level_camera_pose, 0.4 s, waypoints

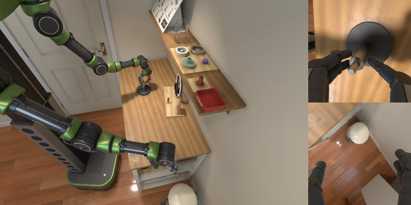R 64 883 275, 29 95 -5, 89 -29 -35, 126, tips 0 -75 146, 12 74 147, -12 74 147. L -84 990 1065, -27 96 -11, 89 29 35, 29, tips 0 24 146, 12 -23 146, -12 -22 147. Base. Camera 1917, 1 77 64, 100 -1 0
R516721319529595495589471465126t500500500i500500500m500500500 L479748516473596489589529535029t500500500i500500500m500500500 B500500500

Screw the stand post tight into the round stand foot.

L479748516471596495595529515007t500497500i500508500m500508500
